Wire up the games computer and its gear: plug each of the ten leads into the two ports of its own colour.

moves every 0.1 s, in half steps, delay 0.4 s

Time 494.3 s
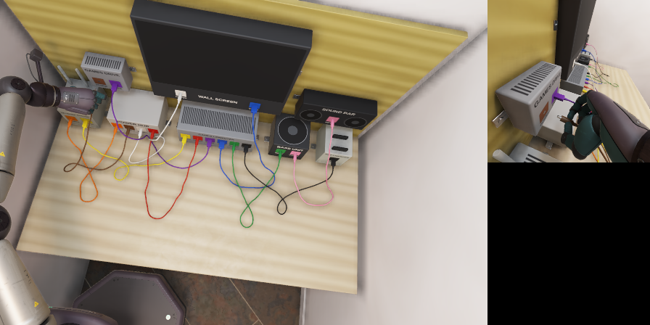C572 R403737379510589544599495488000t517536606i519555608m506545562r490543556l478542551e379682268

hold
hold
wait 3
R502502502504504499500
R502504508506508499500
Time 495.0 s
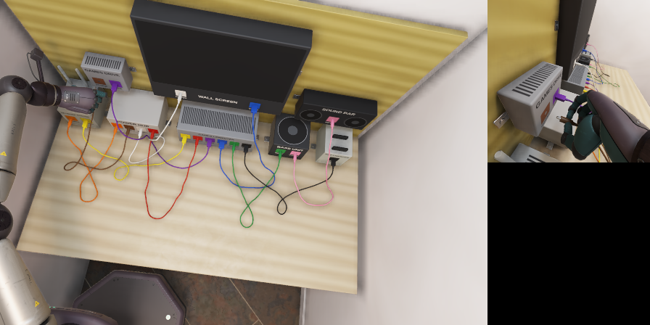C572 R403737379510589545599495488000t517535606i520555608m506545562r490543555l478542550e380683269

R503508516509512496500
R505508521509512496500
R507508523507510496500
R507504521506506499500
R505500515
hold
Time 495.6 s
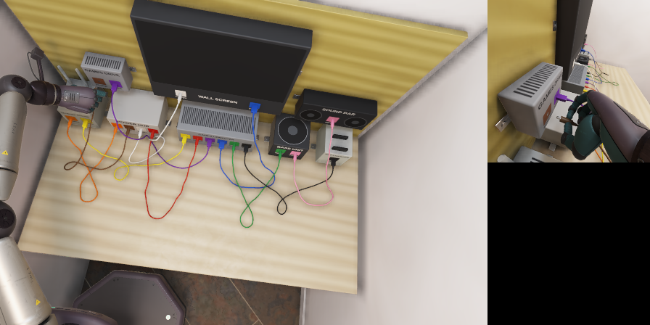C572 R403738381513587547599494484000t517535606i520555608m506545562r490543555l478542550e379685270

hold
hold
hold
hold
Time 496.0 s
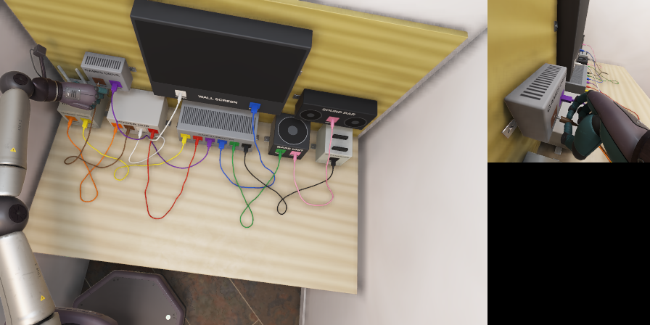C572 R404739385516586549598494480000t517535606i520555608m506545562r490543555l478542550e381694274

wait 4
Rt502508496i500492495m500500501r500500501
hold
R503498495
hold
